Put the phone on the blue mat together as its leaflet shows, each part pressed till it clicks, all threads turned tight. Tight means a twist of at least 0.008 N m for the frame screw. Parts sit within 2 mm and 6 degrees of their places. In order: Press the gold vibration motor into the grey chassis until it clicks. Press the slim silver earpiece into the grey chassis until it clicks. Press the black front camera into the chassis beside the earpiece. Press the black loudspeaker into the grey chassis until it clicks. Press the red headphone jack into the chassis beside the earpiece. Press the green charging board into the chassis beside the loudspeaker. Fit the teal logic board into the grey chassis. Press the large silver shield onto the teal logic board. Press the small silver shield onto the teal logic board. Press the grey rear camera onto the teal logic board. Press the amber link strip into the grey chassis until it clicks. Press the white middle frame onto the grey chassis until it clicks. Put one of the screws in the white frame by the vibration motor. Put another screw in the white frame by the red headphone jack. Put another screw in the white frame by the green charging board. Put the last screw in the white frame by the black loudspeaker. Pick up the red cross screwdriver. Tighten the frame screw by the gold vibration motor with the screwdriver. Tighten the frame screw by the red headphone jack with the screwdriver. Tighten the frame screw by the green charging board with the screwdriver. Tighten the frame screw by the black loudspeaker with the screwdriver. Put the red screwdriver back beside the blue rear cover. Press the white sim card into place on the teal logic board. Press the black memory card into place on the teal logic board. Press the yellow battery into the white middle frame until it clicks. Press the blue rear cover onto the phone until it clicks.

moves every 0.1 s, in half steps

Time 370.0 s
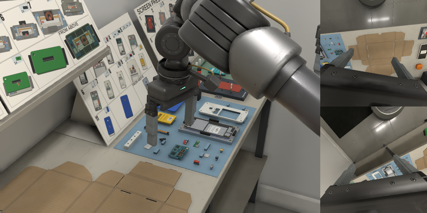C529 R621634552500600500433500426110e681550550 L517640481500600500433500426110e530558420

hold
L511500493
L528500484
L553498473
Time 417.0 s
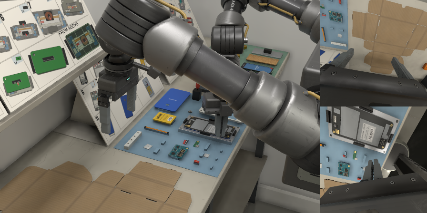C529 R555692561500600500598500519005e565594614 L486652512500600500457500410110e497567453

R458500437500420500500
R458500434499420502500
R458500434499420502500e460496436
R460502439500422500504e462496435
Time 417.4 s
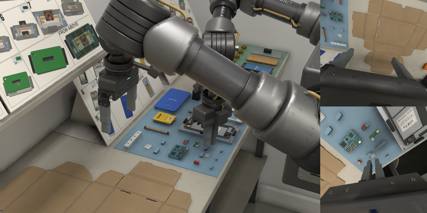C529 R546692548500600500572500569010e555594601 L486651512500600500457500410110e497567453

R463512447500432500500e467504442
R473524460499448502500
R485530477499470502500
R494528492499488502500
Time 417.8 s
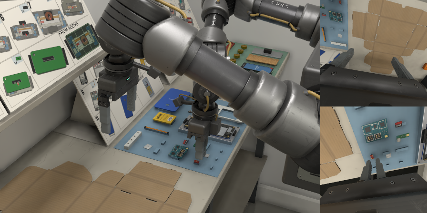C529 R540696540500600500541500591014e550597592 L486652512500600500457500410110e497567453

R500518500
hold
hold
hold
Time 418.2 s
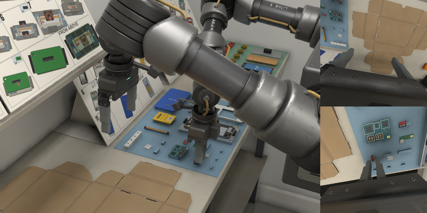C529 R540698540500600500540500592014e550599592 L486651512500600500457500410110e497567453

hold
R498502499
R497504497
R498506499
R500504500
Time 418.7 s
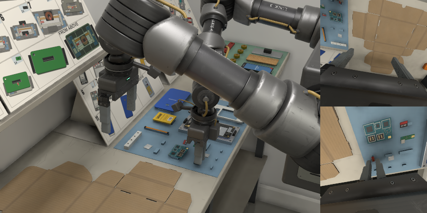C529 R540699539500600500540500592014e549599591 L486652512500600500457500410110e497567453

R500504500
R500504500
R500504500
R500502500
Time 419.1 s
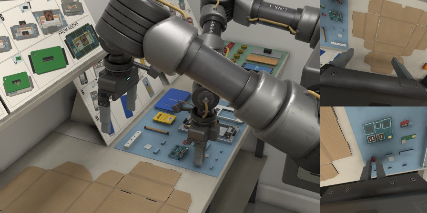C529 R540700539500600500540500592014e549600591 L486652512500600500457500410110e497567453

R500502500
R500502500500500500486
R500500500
hold
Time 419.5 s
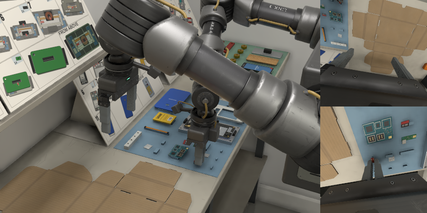C529 R540700539500600500540500592007e549600591 L486652512500600500457500410110e497567453

hold
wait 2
R500484500
R501466506
R501458534
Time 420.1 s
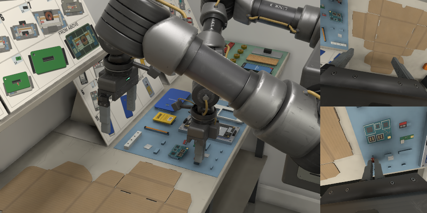C529 R540697540500600500540500592007e550598592 L486652512500600500457500410110e497567453

R503464569
R501478599
R502492618e561484589
R499500624
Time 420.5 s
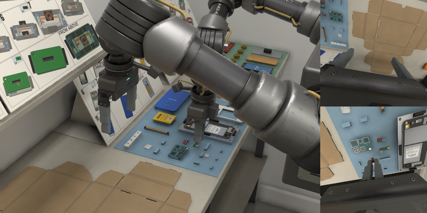C529 R540692558500600500540500592007e560593608 L486651512500600500457500410110e497567453

R498500622
R499498621
R500500619
R502508605
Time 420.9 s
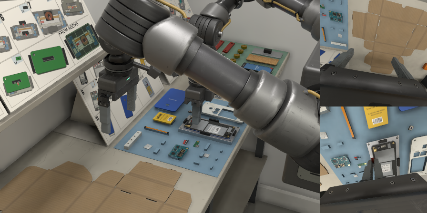C529 R540692583500600499540501592007e575593624 L486652512500600500457500410110e496567453

R502516582e540506533
R500522547
R497524516
R499516502
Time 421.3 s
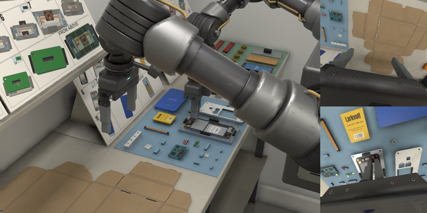C529 R540696594500600500540500592007e580595628 L486651512500600500457500410110e497567453

R500506500
hold
hold
R501500498
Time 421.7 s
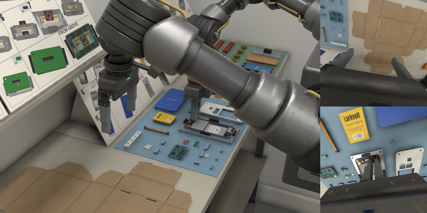C529 R540697595500600500540500592007e580596628 L486651512500600500457500410110e497567453

R501502498
hold
R503504500
hold
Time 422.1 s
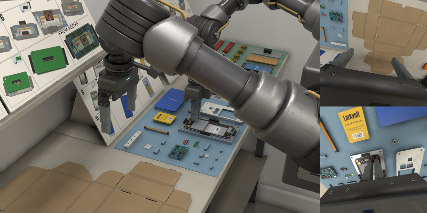C529 R540697594500600500540500592007e580596628 L486652512500600500457500410110e497567453

R500504500
R500502500
R500500500500500500510
R500500500500500500507
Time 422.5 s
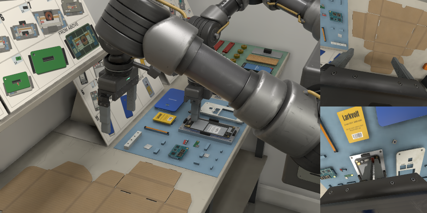C529 R540698594500600500540500592007e580596628 L486652512500600500457500410110e497567453

hold
R501500498
hold
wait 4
R500496500
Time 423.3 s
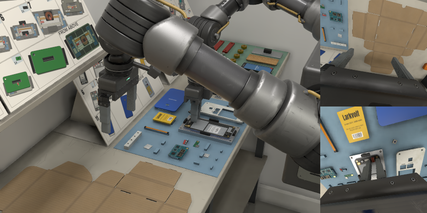C529 R540698594500600500540500592014e580596628 L486652512500600500457500410110e497567453

R499492502
R493494502
R488498505
hold
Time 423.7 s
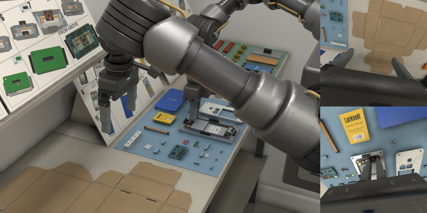C529 R539697595500600500540500592014e579596628 L486651512500600500457500410110e497567453

hold
hold
R500498500500500500486
hold
hold
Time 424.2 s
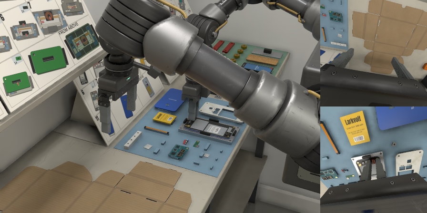C529 R538697595500600500540500592013e579596628 L486651512500600500457500410110e497567453

hold
hold
hold
R500502500
R500504500
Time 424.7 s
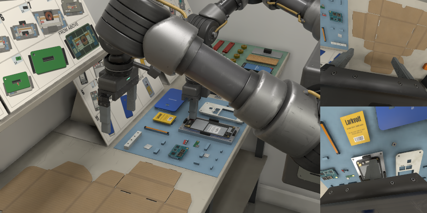C529 R538697595500600500540500592000e579596628 L486651512500600500457500410110e497567453

R500506500
R500508500
R502510501
R502512501
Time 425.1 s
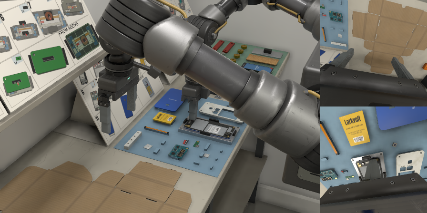C529 R538698595500600500540500592000e579596628 L486651512500600500457500410110e497567453

hold
R502514501
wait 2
R502494501
R502476494500500500510
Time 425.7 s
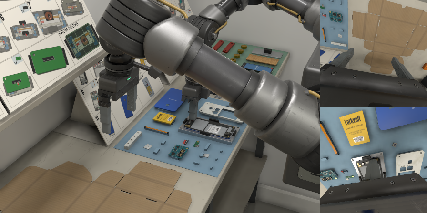C529 R538697595500600500540500592000e579596628 L486652512500600500457500410110e497567453

R503466456500500500508
R504468410500502500512e459474461
R505482377
R504496372501500498509
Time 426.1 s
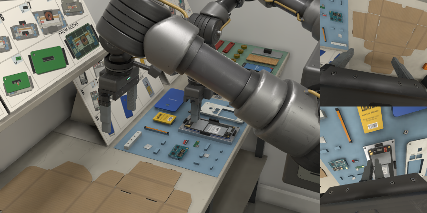C529 R539692580500600500541500591012e572592622 L486651512500600500457500410110e497567453

R505518393
R504536423
R503540458
R501534486
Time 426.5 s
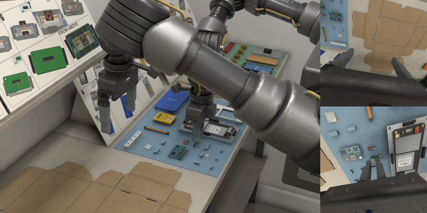C529 R540697563501600501540499592015e561597611 L486652512500600500457500410110e497567453

R501520498
hold
R500500500
hold
hold
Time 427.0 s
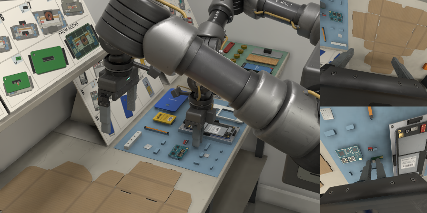C529 R540700563500600500540500592015e561599611 L486651512500600500457500410110e497567453

R500504500
R500508500
R500510500
R500508500
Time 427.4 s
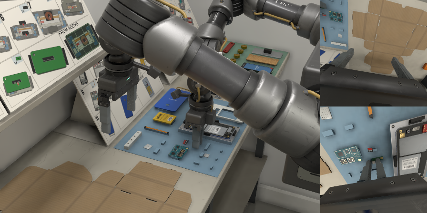C529 R540701563500600500540500592015e561601611 L486652512500600500457500410110e497567453

hold
hold
R500500500
hold
hold
R500500500500500500485
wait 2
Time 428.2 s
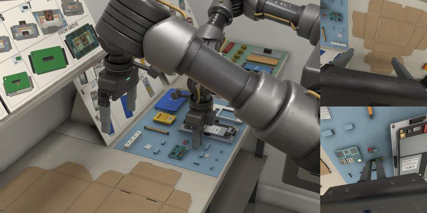C529 R540702563500600500540500592009e561601610 L486652512500600500457500410110e497567453

hold
hold
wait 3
R500482500e503480500
R506464502e509464505
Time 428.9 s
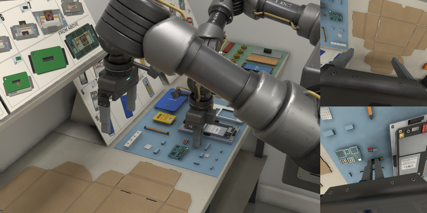C529 R540700563500600500540500592008e561600610 L486652512500600500457500410110e497567453

R529450516
R557452531
R583468550
R598490560
